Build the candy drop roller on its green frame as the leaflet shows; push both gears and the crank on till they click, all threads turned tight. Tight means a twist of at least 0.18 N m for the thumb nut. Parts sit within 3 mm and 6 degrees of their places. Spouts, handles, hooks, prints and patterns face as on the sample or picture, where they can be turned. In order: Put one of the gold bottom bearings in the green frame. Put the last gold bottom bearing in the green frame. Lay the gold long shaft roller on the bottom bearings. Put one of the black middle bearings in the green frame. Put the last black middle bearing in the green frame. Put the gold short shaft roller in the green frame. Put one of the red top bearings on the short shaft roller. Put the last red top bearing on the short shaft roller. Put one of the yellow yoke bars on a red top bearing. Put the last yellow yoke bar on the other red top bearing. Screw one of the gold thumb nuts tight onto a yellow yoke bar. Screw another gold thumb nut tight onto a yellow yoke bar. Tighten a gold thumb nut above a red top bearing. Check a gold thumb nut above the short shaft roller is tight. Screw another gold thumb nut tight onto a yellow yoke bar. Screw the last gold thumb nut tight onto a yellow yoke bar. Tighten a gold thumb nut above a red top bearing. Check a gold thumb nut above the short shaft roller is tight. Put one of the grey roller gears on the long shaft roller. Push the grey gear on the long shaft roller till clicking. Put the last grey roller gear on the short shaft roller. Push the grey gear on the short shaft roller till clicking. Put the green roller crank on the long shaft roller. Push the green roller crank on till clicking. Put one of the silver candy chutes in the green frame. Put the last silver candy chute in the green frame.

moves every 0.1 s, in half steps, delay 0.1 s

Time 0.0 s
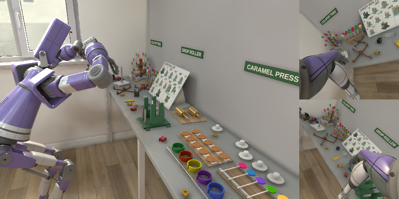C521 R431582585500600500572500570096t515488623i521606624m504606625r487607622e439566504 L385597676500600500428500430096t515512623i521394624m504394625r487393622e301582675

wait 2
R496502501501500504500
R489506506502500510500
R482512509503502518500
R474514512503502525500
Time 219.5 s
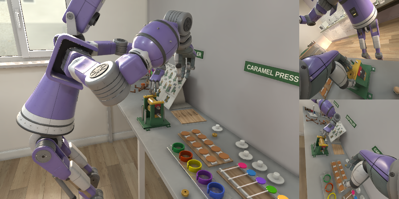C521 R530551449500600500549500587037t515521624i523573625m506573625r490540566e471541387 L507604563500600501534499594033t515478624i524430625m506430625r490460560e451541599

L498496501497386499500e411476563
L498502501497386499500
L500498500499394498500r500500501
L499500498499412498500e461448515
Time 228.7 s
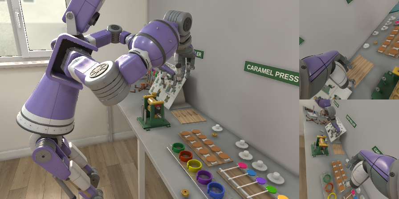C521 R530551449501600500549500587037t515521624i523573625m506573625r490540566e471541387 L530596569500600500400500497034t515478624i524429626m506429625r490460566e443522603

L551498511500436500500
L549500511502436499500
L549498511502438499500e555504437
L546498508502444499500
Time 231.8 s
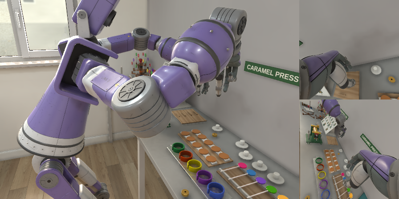C521 R555551407501600500550500587037t515521624i523573625m506573625r490540566e496541345 L573595530500600500428500431034t515478624i524429626m506429625r490460566e488525541

B507464500
B507467500
B506470500
B505473499
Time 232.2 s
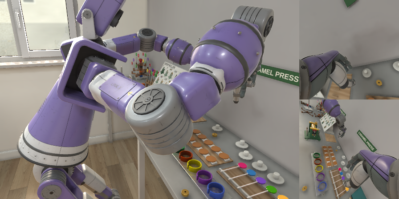C521 R563551393501600500550500587037t515521624i523573625m506573625r490540566e504541332 L581595517500600500428500431034t515478624i524429626m506429625r490460566e496525527

B505476500
B504480500
B503484500
B502488499
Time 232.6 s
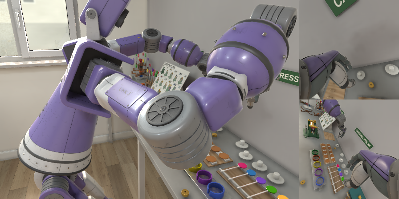C521 R568551384501600500550500587037t515521624i523573625m506573625r490540566e509541323 L586595508500600501428500431034t515478624i524429626m506429625r490460566e501525519

B502493500
hold
hold
hold
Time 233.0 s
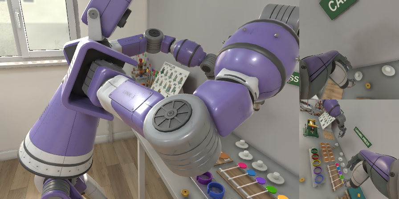C521 R570551381501600500550500587037t515521624i523573625m506573625r490540566e511541320 L588595505500600501428500431034t515478624i524429626m506429625r490460566e503525516

hold
hold
hold
hold
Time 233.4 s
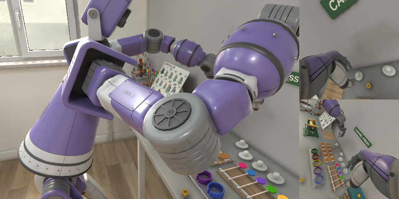C521 R570551382501600500550500587037t515521624i523573625m506573625r490540566e511541320 L588595505500600500428500431034t515478624i524429626m506429625r490460566e503525516

hold
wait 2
L500518500t500504500i500496500m501496500
L500540500
L502570499
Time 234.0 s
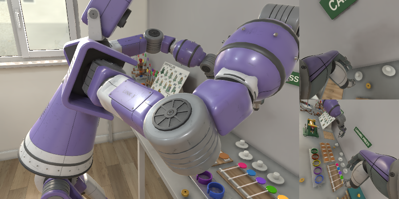C521 R570551382501600500550500587037t515521624i523573625m506573625r490540566e511541320 L588596505500600500428500431035t515478624i524428626m506428625r490460566e503525516

L502590499
L502610499
L502612499e507588491
L501610497499500498500e504592488
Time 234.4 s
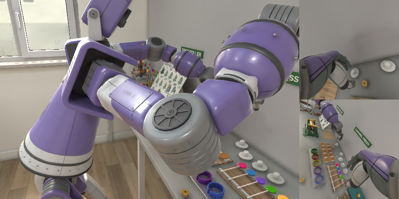C521 R570551382501600500550500587037t515521624i523573625m506573625r490540566e511541320 L588613505499600500428500431041t515481624i524425626m507425625r490460566e505536514

L500598500
L501568502
L500550500
L502522499
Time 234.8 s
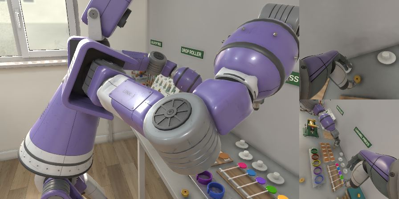C521 R570551382501600500550500587037t515521624i523573625m506573625r490540566e511541320 L588633505500600500428500431041t515481624i524425626m507425625r490460566e506552511

L500508500
hold
hold
hold
L500522500500498500500
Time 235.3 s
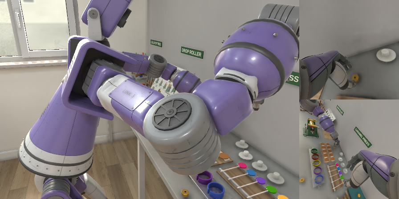C521 R570551382501600500550500587037t515521624i523573625m506573625r490540566e511541320 L589636505500600500428500431041t515481624i524425626m507425625r490460566e506554510

L500542500
L499552498
L502538499
L500522500
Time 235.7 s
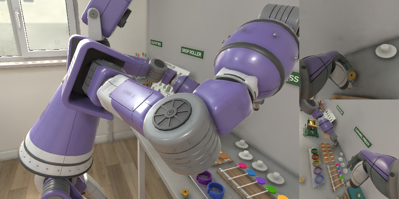C521 R570551382501600500550500587037t515521624i523573625m506573625r490540566e511541320 L589643505500600500428500430041t515481624i524425626m507425625r490460566e506559507

L500508500
hold
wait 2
Lt500497500i500504500m500503500
Lt500491500i500510500m500509500
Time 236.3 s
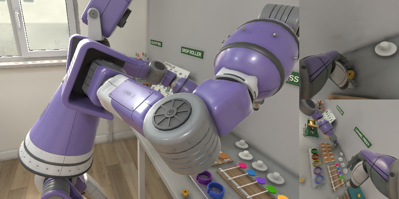C521 R570551382501600500550500587037t515521624i523573625m506573625r490540566e511541320 L589645505500600500428500430041t515481624i524425626m507425625r490460566e506561505

Lt500488500i500513500m500512500
Lt500498500i499502500m500501500
Lt500493499i499505499m499504499r500500499
Lt501487496i499507497m499506497r500500497
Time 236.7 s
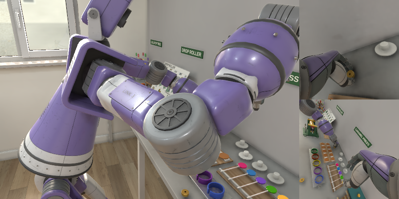C521 R570551382501600500550500587037t515521624i523573625m506573625r490540566e511541320 L589645505500600500428500430023t515473624i524435626m507434626r490460566e506561505

Lt502481495i499510497m499510497
Lr500500497
Lr500500497
Li499509497
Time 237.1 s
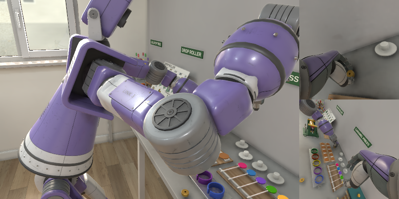C521 R570551382501600500550500587037t515521624i523573625m506573625r490540566e511541320 L589645505500600500428500430019t515470624i524436625m506436625r490460563e506561505

Lr500500497
L500496500t501484495
L500480500i498509498r500499497
L498458501
